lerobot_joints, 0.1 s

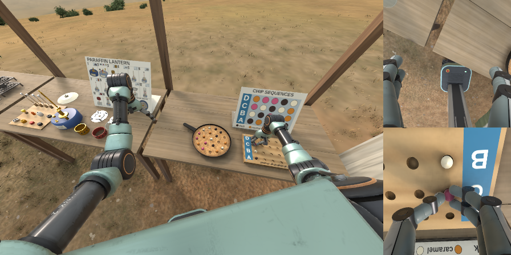R joints 14 38 62 37 -81 -83, 452 -545 44, 0 0 -100, 41 91 0, 5, tips 0 -11 145, 12 11 147, -12 10 146. L joints 48 -10 65 -7 -114 95, 628 150 267, 0 0 -100, 0 -100 0, 126, tips 0 75 145, 12 -74 147, -12 -74 147. Torso joints 859. Base. Camera 128 -19 793, 59 -14 -79, -23 -97 0
{"right_j1.pos": 13.9, "right_j2.pos": 38.2, "right_j3.pos": 61.6, "right_j4.pos": 37.5, "right_j5.pos": -81.2, "right_j6.pos": -83.3, "right_grip.pos": 4, "right_thumb_x.pos": 0.0, "right_thumb_y.pos": -11.3, "right_thumb_z.pos": 145.1, "right_index_x.pos": 11.5, "right_index_y.pos": 11.3, "right_index_z.pos": 146.5, "right_middle_x.pos": -11.5, "right_middle_y.pos": 10.3, "right_middle_z.pos": 146.3, "left_j1.pos": 48.5, "left_j2.pos": -10.3, "left_j3.pos": 65.2, "left_j4.pos": -7.5, "left_j5.pos": -113.9, "left_j6.pos": 94.8, "left_grip.pos": 100, "left_thumb_x.pos": 0.0, "left_thumb_y.pos": 75.1, "left_thumb_z.pos": 145.4, "left_index_x.pos": 11.5, "left_index_y.pos": -74.1, "left_index_z.pos": 146.5, "left_middle_x.pos": -11.5, "left_middle_y.pos": -74.1, "left_middle_z.pos": 146.5, "t1.pos": 859.3, "forward.pos": 0.0, "left.pos": 0.0, "turn_left.pos": 0.0}

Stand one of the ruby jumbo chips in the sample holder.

{"right_j1.pos": 14.2, "right_j2.pos": 37.7, "right_j3.pos": 60.6, "right_j4.pos": 37.0, "right_j5.pos": -80.5, "right_j6.pos": -83.7, "right_grip.pos": 0, "right_thumb_x.pos": 0.0, "right_thumb_y.pos": -2.0, "right_thumb_z.pos": 141.7, "right_index_x.pos": 11.5, "right_index_y.pos": 3.9, "right_index_z.pos": 143.9, "right_middle_x.pos": -11.5, "right_middle_y.pos": 4.4, "right_middle_z.pos": 144.0, "left_j1.pos": 48.5, "left_j2.pos": -10.3, "left_j3.pos": 65.2, "left_j4.pos": -7.5, "left_j5.pos": -113.9, "left_j6.pos": 94.8, "left_grip.pos": 100, "left_thumb_x.pos": 0.0, "left_thumb_y.pos": 75.2, "left_thumb_z.pos": 145.4, "left_index_x.pos": 11.5, "left_index_y.pos": -74.1, "left_index_z.pos": 146.5, "left_middle_x.pos": -11.5, "left_middle_y.pos": -74.1, "left_middle_z.pos": 146.5, "t1.pos": 859.3, "forward.pos": 0.2, "left.pos": 0.1, "turn_left.pos": 0.0}
